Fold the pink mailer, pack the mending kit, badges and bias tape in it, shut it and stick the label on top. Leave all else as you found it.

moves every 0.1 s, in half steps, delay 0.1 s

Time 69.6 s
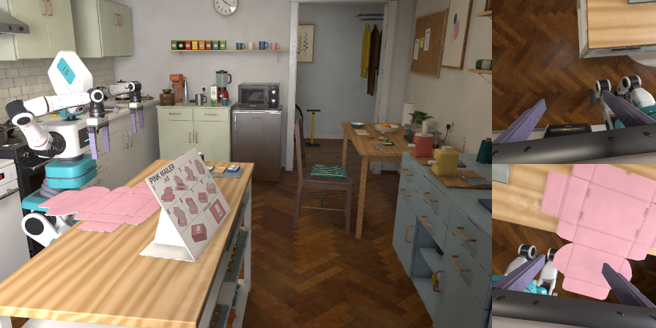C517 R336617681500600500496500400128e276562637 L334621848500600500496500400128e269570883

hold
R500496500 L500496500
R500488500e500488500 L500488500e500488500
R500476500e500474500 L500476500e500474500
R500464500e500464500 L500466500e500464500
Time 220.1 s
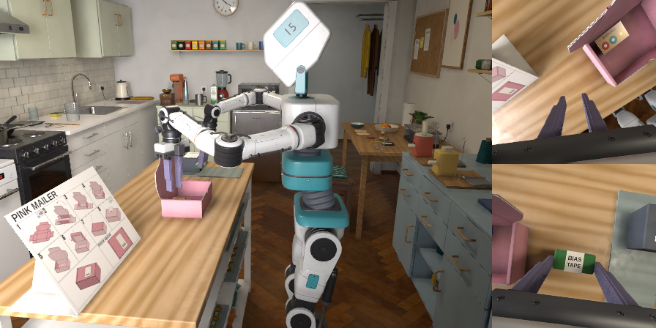C517 R447635706480598503513500599091e519557753 L436622582500600500557500582036e487573531

R494490380e436482436
R496496381500498500500e439488433
R498500381e442492426
R496500381498498501500e443496418
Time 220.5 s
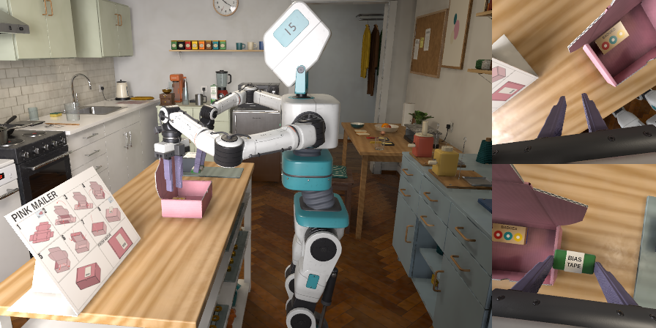C517 R446634679480598503511499599091e504554739 L436622582500600500557500582036e487573531

R496500379e448498412
R497500379498498501500e456498410
R498500381
R497504383500496500500
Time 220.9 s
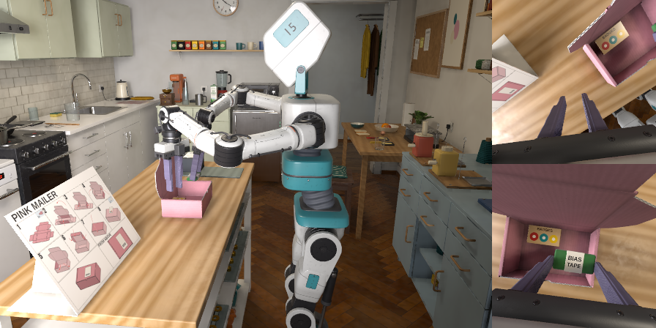C517 R445634649480598502510500599091e491553714 L436622582500600500557500582036e487574531

R496528396
R497558416
R498588453e490542453
R498602486
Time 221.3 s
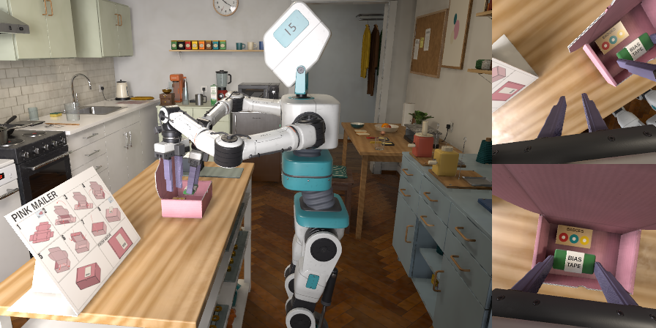C517 R444643631480598502509499600091e487558699 L436622582500600500557500582036e487573531

R498584501
R499558502
R501528502
hold
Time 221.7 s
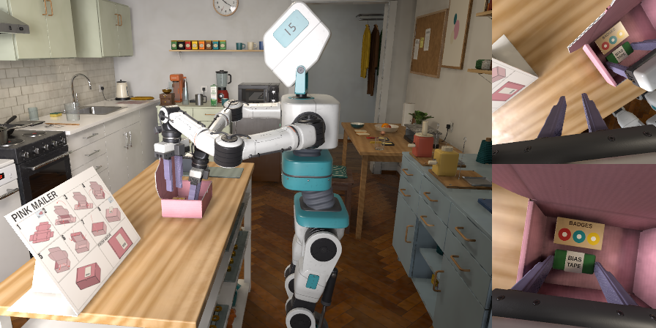C517 R444659631480598502509500600091e486568695 L436622582500600500557500582036e487573531

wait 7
R500500500500500500512
hold
hold
hold
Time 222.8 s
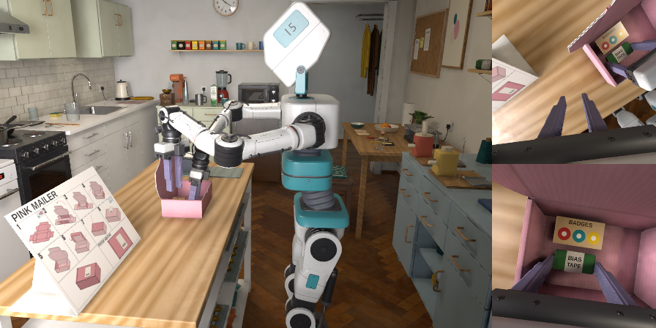C517 R444659631480598502509500600091e486568695 L436622582500600500557500582036e487574531

hold
hold
R500472500 L502482516500516500500e494478508
R500420500 L506448546500544500500e486444524
